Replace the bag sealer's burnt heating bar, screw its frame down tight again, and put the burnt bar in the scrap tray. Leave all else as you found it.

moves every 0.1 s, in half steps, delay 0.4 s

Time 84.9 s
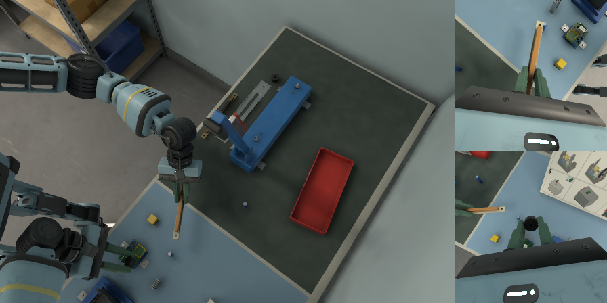C568 R432724268568572485498481402026e404649207 L457747311493579440401500511015e396697386

B502512495
L500500500 B502515493
B503517493
B503518492
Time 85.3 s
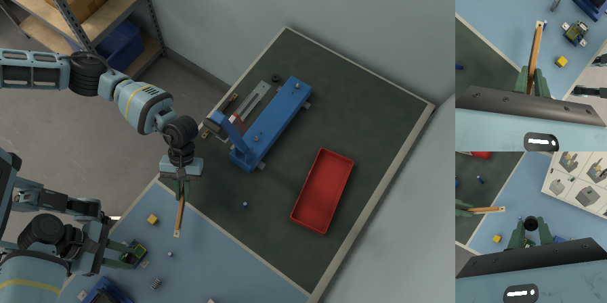C568 R432724270568572485497481402026e404649209 L458748313493579440401500512015e397697388

B503520491
B503522490
B503524490
B504526489
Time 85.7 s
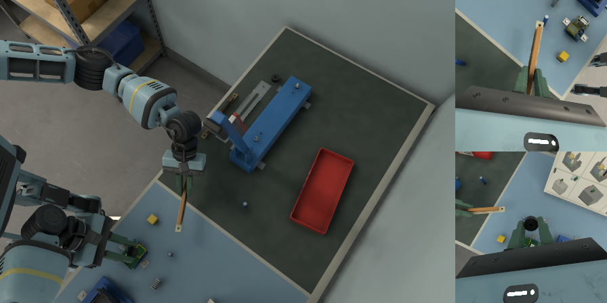C568 R433724275567572483495481402026e403649214 L459748317491579440401500514015e400697393

B504527488
B504529488
B505530487
B505531487
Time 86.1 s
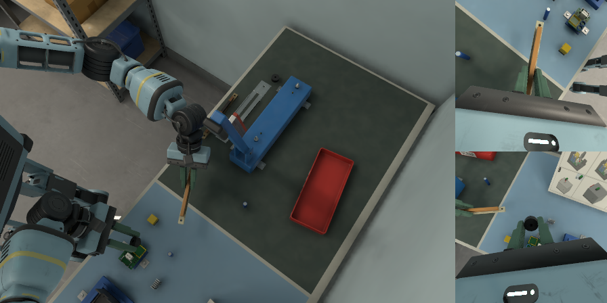C568 R434724281567572481492481402026e403649221 L462748323490579440401500517015e405697400

B505533486
B505534485
B505535485
B506536485
